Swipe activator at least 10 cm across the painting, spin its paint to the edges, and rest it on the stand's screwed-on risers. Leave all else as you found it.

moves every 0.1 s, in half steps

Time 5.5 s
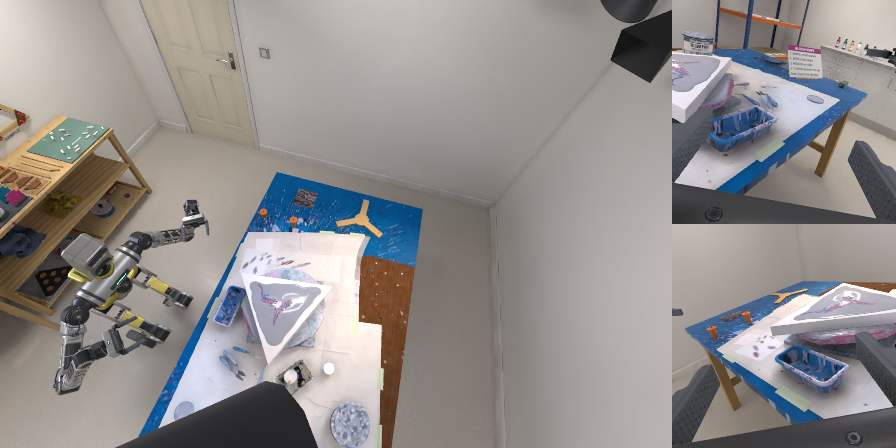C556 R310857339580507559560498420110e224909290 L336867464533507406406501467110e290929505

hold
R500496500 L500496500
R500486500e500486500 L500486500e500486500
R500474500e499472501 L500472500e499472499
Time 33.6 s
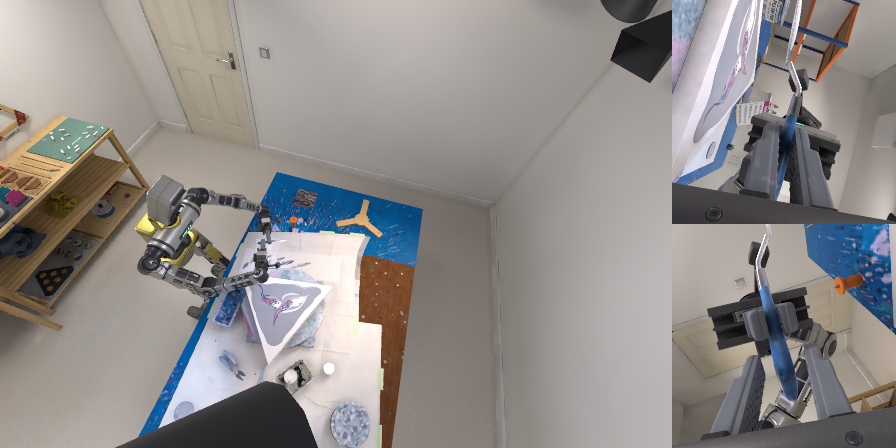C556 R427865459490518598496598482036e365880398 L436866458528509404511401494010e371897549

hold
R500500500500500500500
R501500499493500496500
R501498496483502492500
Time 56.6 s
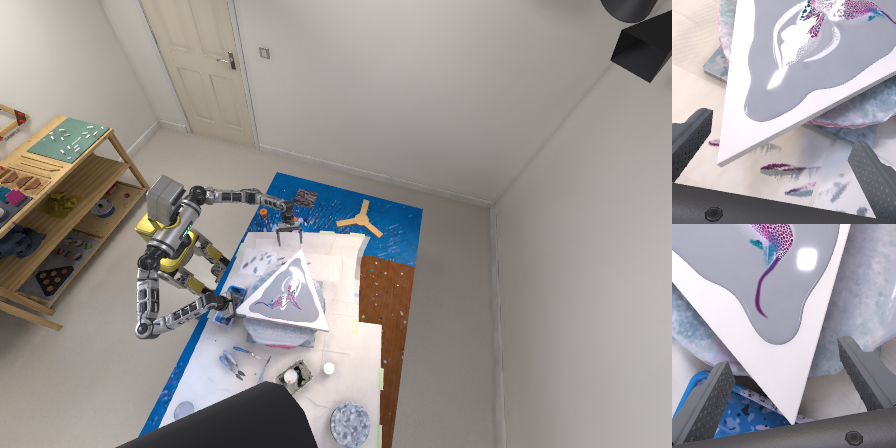C556 R412882373549586515531498405084e320855338 L463872462514571431402501481110e402864535

R564492461494524500481 L441412513480492495500e479512552
R572508455494528500500 L438412513477492495500
R572510455493528499482 L438412513476492494500
R572510455491528497500 L438412513476492494500
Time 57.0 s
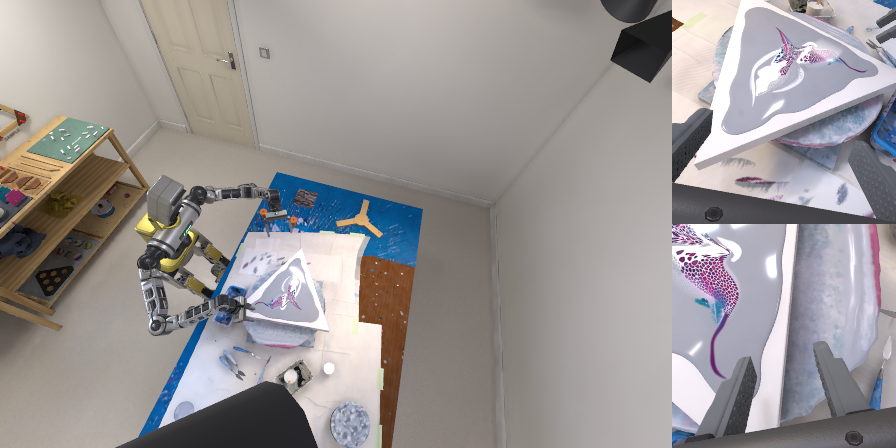C556 R428884363550586501512494401047e332856343 L449852465522557421403502474110e397865547

R572512455491530497481 L440412515477492495500
R572510455491530497500 L440412515477492495500
R572510455492528500482 L440410515476492494500
R573510454493528499500 L437410515476492494500
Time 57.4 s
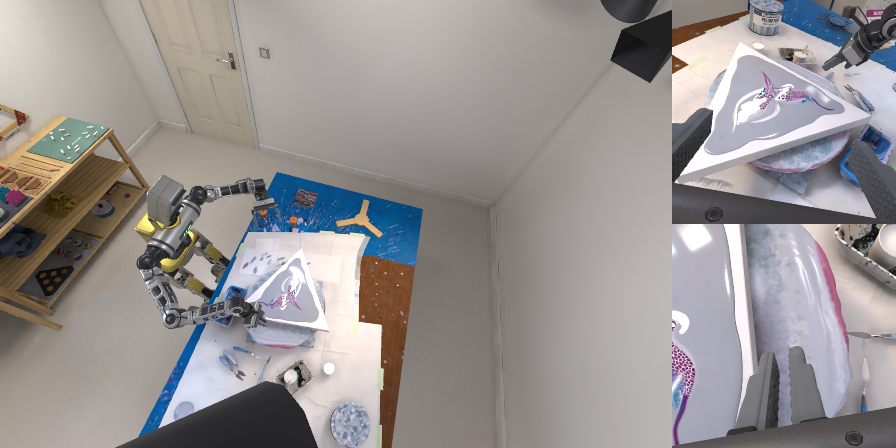C556 R444886353549586485490489401010e345855350 L435832469530541414405501467110e393864555

R571510456491528497490 L440414515477492495500
R557508463493524499500 L451428512481494496500
R542506473494518497500 L464448510487496496500e499492504
R523504484 L482472505493498499500
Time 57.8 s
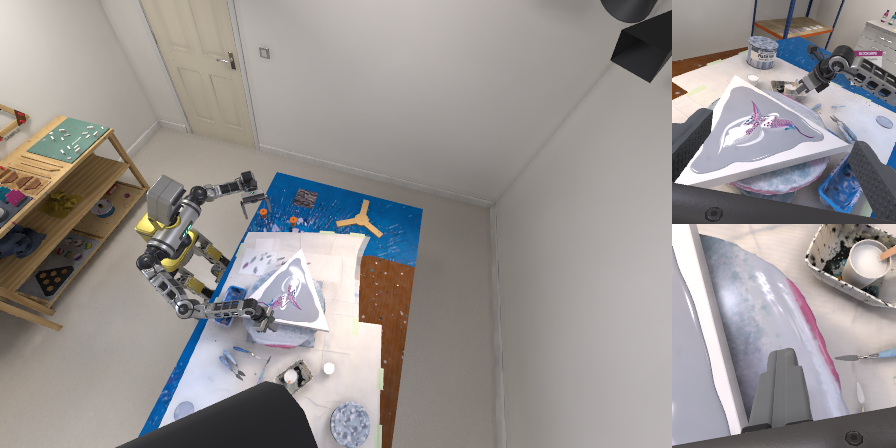C556 R455887346546585474474485405000e357852361 L425818471535530411407500463110e391861559

R508502494 L494492500
hold
R500500500500500500500
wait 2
R499536510
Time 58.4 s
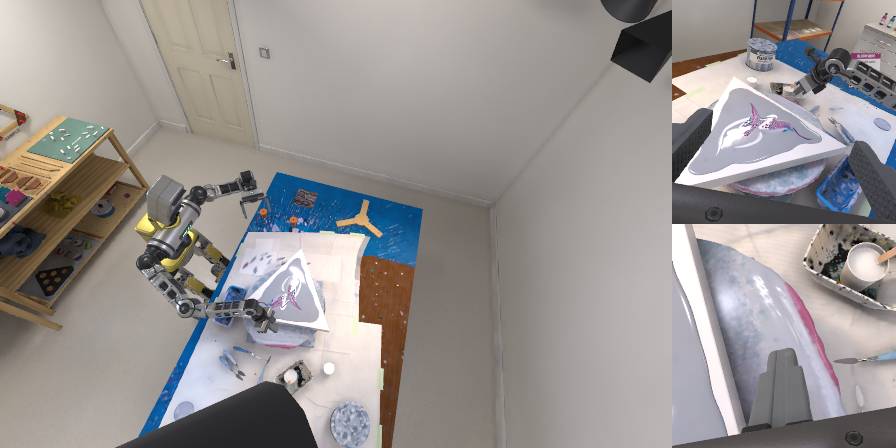C556 R455887346546585474474485405000e358852362 L425818471535529411407499463110e391861559

R498572517501498501500
R498584517503498503500
R498570514
R499552510
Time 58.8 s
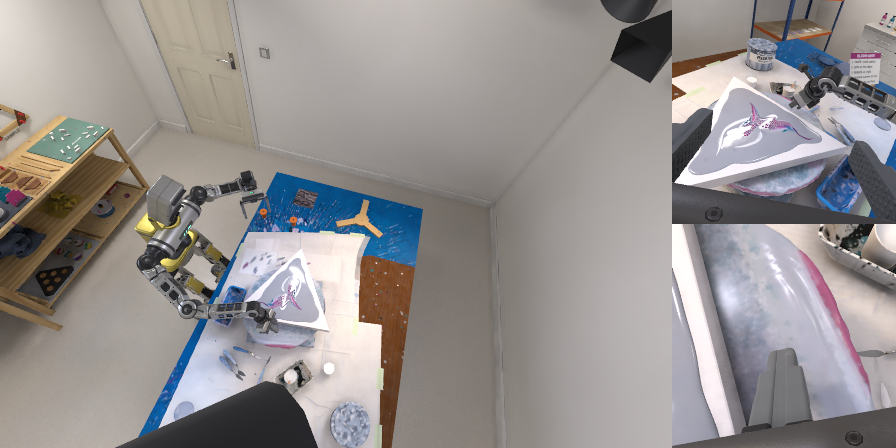C556 R455903349546585475475485404000e357859363 L425818471535529411407499463110e391861559

R500534503
R500516500
R490510502502500504500
R451512517505502518500
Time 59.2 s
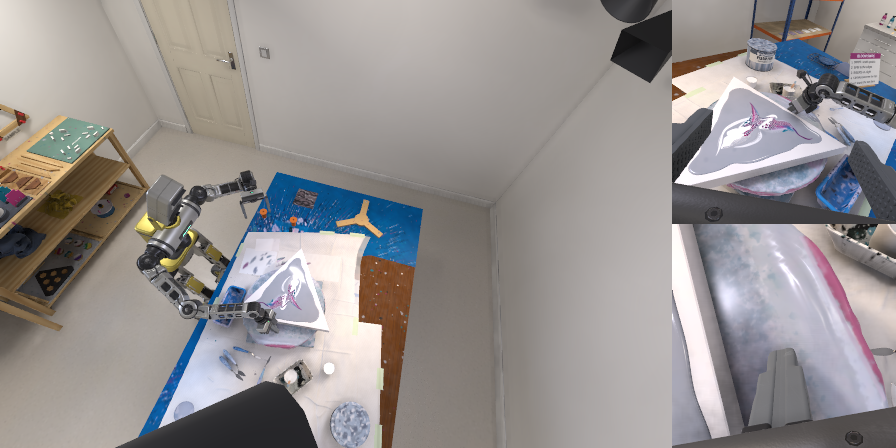C556 R454906350546585475475486404000e357860363 L425818471535529411407499463110e391861559

R405514546513502534500
R368518621524498547500
R371518697532490551500
R468516766535480524500
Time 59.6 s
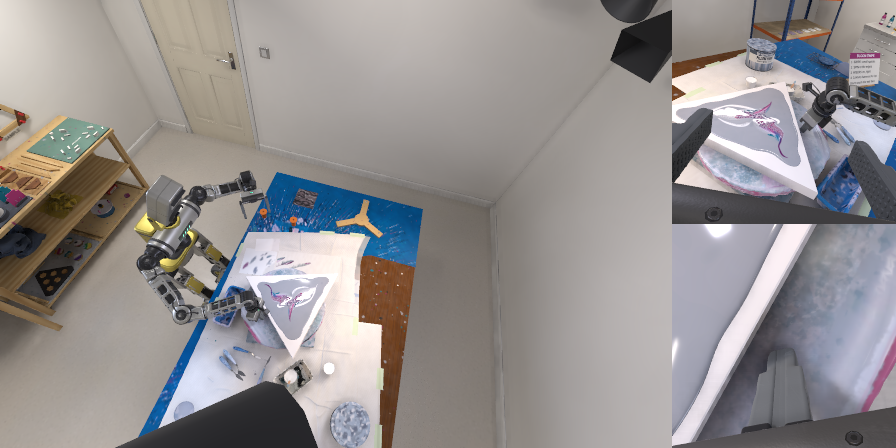C556 R430907374519598489480493402000e352862358 L425818471535529411407499463110e391861559

R580508790534476487500
R642470753528482464500
R657424693521490454500
R628382636514494458500
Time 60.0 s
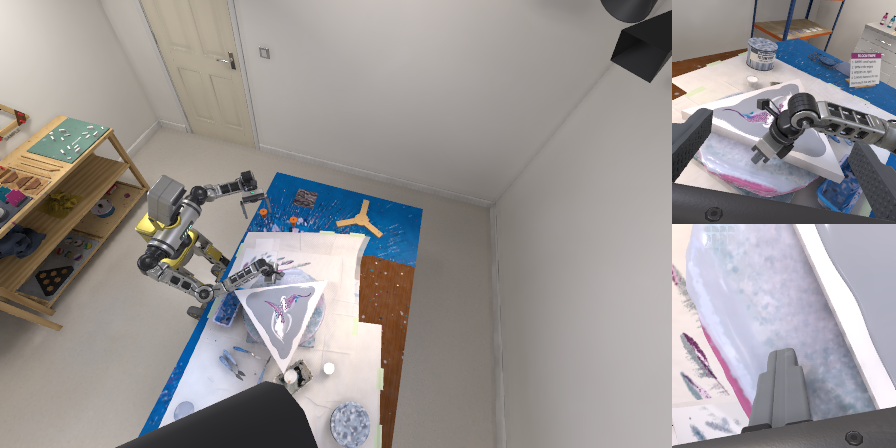C556 R455900427537592512494515401000e371860387 L426818471535529411407499463110e391861559

R567366584508496477500
R512390528501500493500
R477448478497502500500
R455496439495504506500
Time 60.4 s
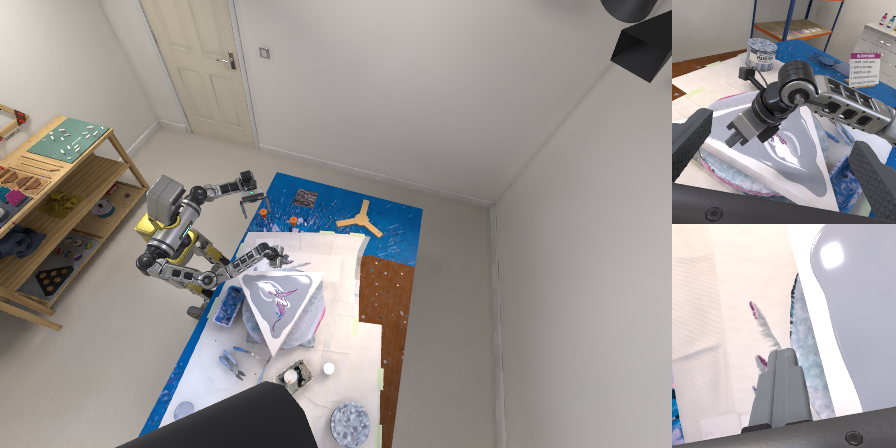C556 R460879435545588514497517402000e374849393 L425818471535529411407499463110e391861559

R439516413493506510500 L501500499
R429518403492506512500
R424520399491506513500
R424520399491506513500
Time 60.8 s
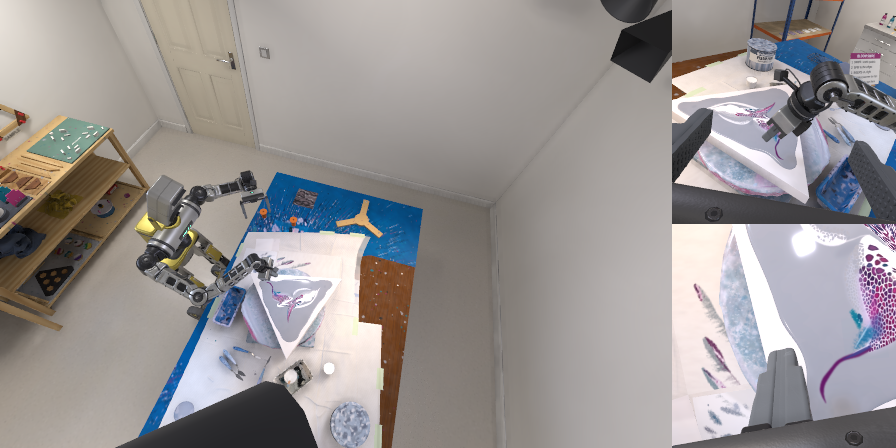C556 R446883415539592506491511401000e367854374 L425818471535529411407499463110e391861559

R426520398491506513500
R426520398491508513500
R424518399491508513500
R424518399491506513500e436512440
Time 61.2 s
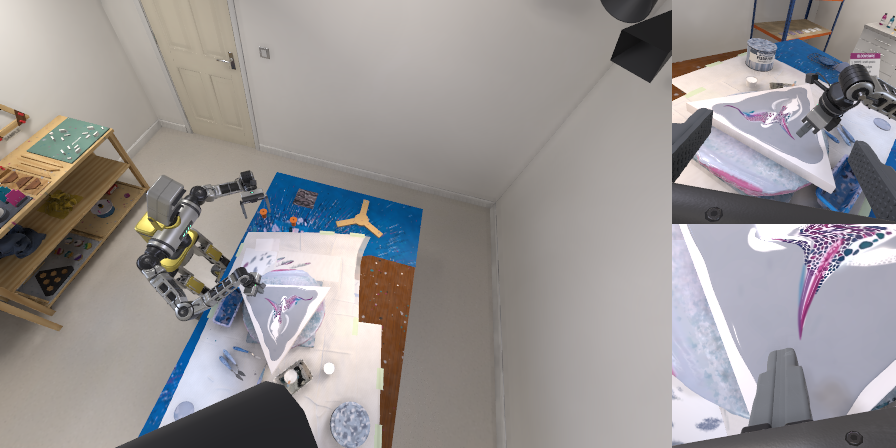C556 R429887393531595498485503401000e354857358 L425818471535529411407499463110e391861559

R426518398491506513500
R433518408491506513500
R445512427493504510500
R463508452496504507500
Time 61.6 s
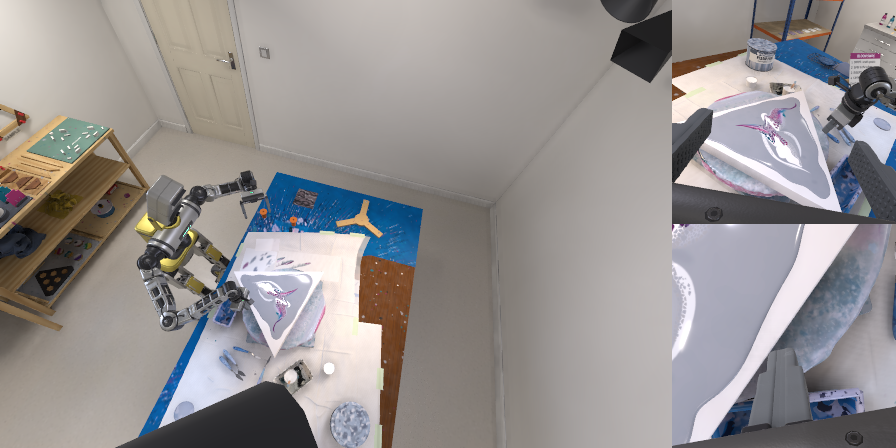C556 R415891373523597491481495402000e340858347 L425818471535529411407499463110e391861559

R484504477
R497502494499500501500
hold
hold
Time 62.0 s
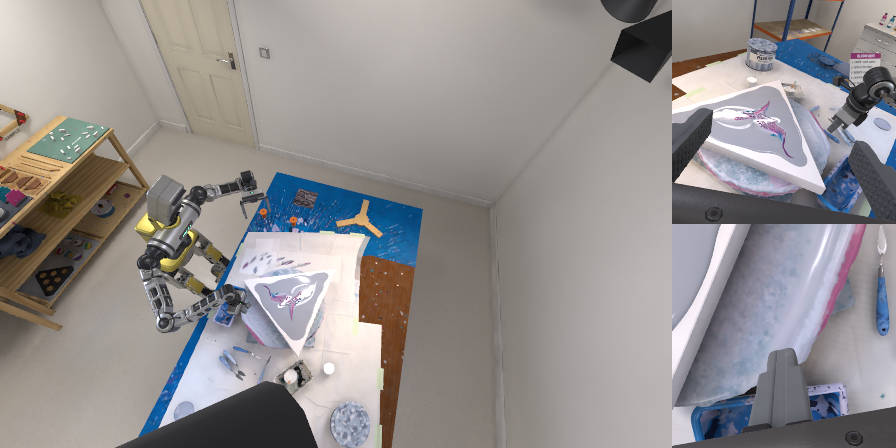C556 R413891370521597490480494402000e338857346 L425818471535529411407499463110e391861559

hold
hold
hold
hold
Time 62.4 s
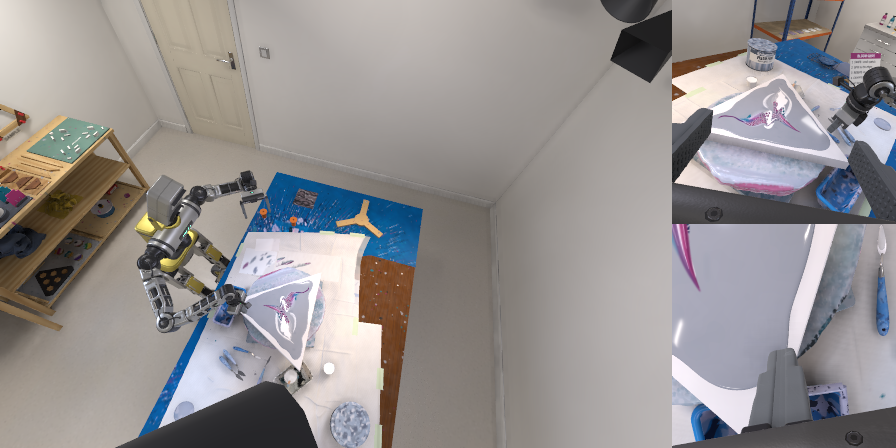C556 R413891370521597490480494402000e338857346 L425818471535529411407499463110e391861559

hold
hold
hold
hold
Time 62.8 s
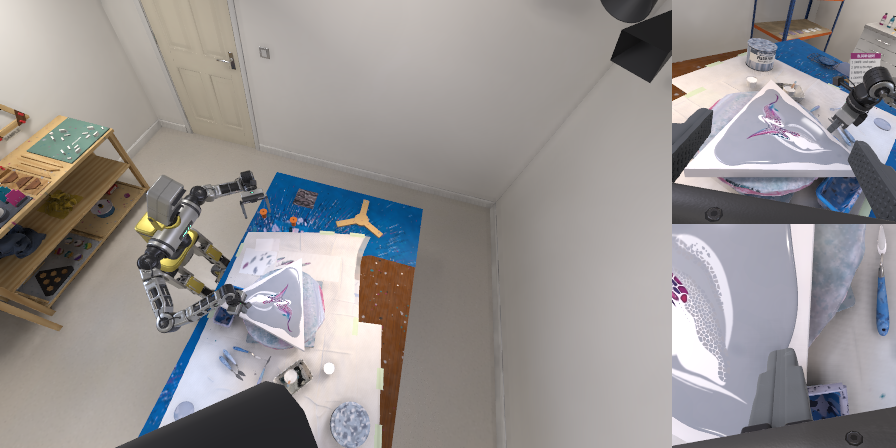C556 R413891370521597490480494402000e338857346 L425818471535529411407499463110e391861559

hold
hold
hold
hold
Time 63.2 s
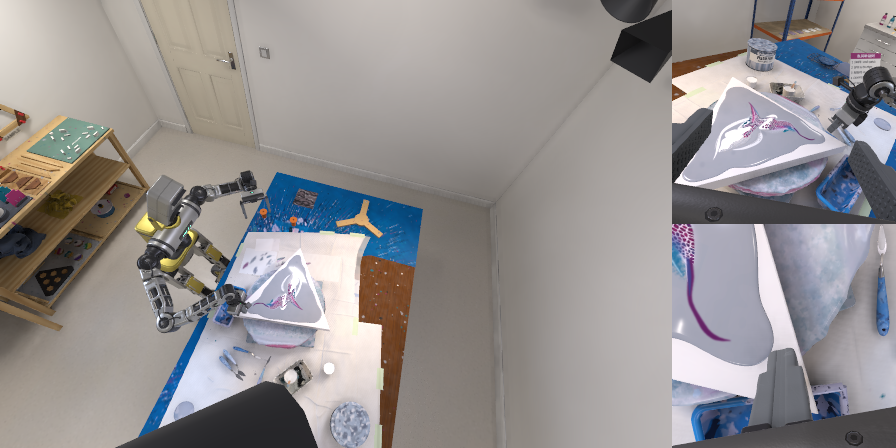C556 R413891370521597490480494402000e338857346 L425818471535529411407499463110e391861559

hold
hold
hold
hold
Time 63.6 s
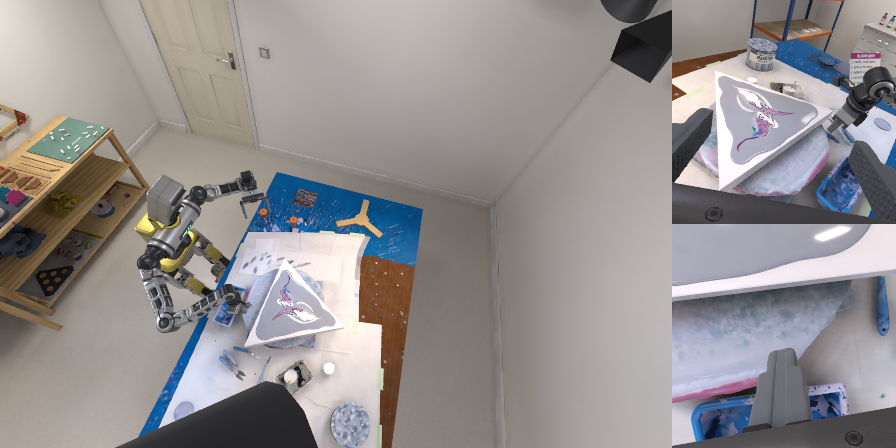C556 R413891370521597490480494402000e338857346 L425818471535529411407499463110e391861559

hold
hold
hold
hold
